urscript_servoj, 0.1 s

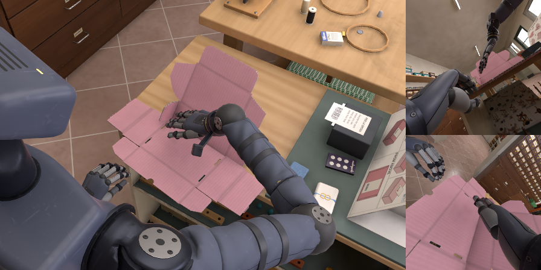R joints 63 35 -77 99 76 -53 -25, 513 -37 859, 12 -3 -99, 15 99 -1, 28, tips 56 104 74, 27 143 97, 4 150 106, -18 145 98, -39 121 88. L joints -30 23 -38 105 -132 -49 135, 347 101 789, 89 -14 -43, -43 4 -90, 15, tips 15 -32 124, 21 -62 125, 4 -62 126, -12 -62 121, -28 -64 109. Torso joints 687. Base. Camera -100 -395 1800, 54 30 -78, 52 -86 3
servoj([1.1023, 0.6158, -1.3526, 1.7247, 1.3279, -0.9317, -0.4434]) # right
rq_move(182) # right
set_thumb([0.056, 0.104, 0.074]) # right
set_index([0.027, 0.143, 0.097]) # right
set_middle([0.004, 0.150, 0.106]) # right
set_ring([-0.018, 0.145, 0.098]) # right
set_little([-0.039, 0.121, 0.088]) # right
servoj([-0.5187, 0.4073, -0.6632, 1.8373, -2.3005, -0.8521, 2.3513]) # left
rq_move(215) # left
set_thumb([0.015, -0.032, 0.124]) # left
set_index([0.021, -0.062, 0.125]) # left
set_middle([0.004, -0.062, 0.126]) # left
set_ring([-0.012, -0.062, 0.121]) # left
set_little([-0.028, -0.064, 0.109]) # left
set_torso([0.687])
set_base([0.000, 0.000, 0.0000])

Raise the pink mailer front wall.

servoj([1.1018, 0.6152, -1.3531, 1.7255, 1.3248, -0.9319, -0.4394]) # right
set_thumb([0.056, 0.104, 0.075]) # right
set_index([0.027, 0.143, 0.096]) # right
set_middle([0.004, 0.153, 0.102]) # right
set_little([-0.040, 0.123, 0.085]) # right
servoj([-0.4733, 0.3742, -0.7223, 1.7299, -2.3775, -0.9597, 2.3806]) # left
set_middle([0.004, -0.061, 0.126]) # left
set_base([0.000, 0.000, -0.0003])
